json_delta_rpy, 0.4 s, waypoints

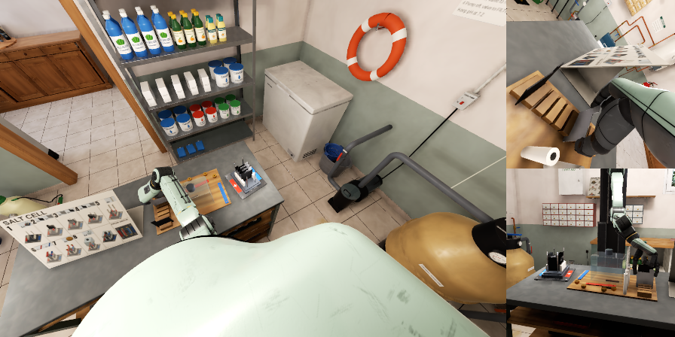R 731 75 88, 26 -8 -96, 29 96 0, 51, tips 20 8 149, 20 103 150, 8 52 82, -14 49 73. Base. Camera 84 -49 940, 43 -39 -82, -67 -74 0

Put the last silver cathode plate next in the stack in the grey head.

{"arm": {"position": {"x": 0.3, "y": -0.1, "z": 23.9}, "rotation": {"roll": 0.1, "pitch": -0.2, "yaw": 0.1}, "grip": 0.32, "thumb": {"thumb_x": 0.0, "thumb_y": 11.2, "thumb_z": 0.0}, "index": {"index_x": 0.8, "index_y": -11.4, "index_z": 0.0}, "middle": {"middle_x": 0.0, "middle_y": 0.8, "middle_z": -4.8}, "ring": {"ring_x": 0.0, "ring_y": 1.5, "ring_z": -4.0}}, "base": {"forward": 0.0, "left": 0.0, "turn_left": -0.1}}
